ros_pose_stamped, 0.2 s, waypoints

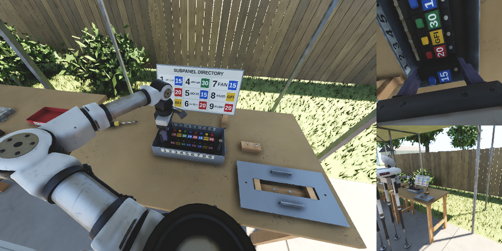R 665 190 93, 0 0 -100, -100 -2 0, 75. Base. Head 10 46. Camera 250 15 584, 69 12 -72, 18 -98 0
pose: {position: {x: 0.6647, y: 0.1895, z: 0.0933}, orientation: {x: 0.713, y: -0.701, z: 0.000, w: 0.001}}
gripper: {position: 0.0752}
base: {forward: 0.0000, left: 0.0000, turn_left: 0.000}
head: {pan: 0.180, tilt: 0.799}

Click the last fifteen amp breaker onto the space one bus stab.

pose: {position: {x: 0.6646, y: 0.1898, z: 0.0881}, orientation: {x: 0.713, y: -0.701, z: 0.001, w: 0.000}}
gripper: {position: 0.0653}
base: {forward: 0.0000, left: -0.0001, turn_left: 0.000}
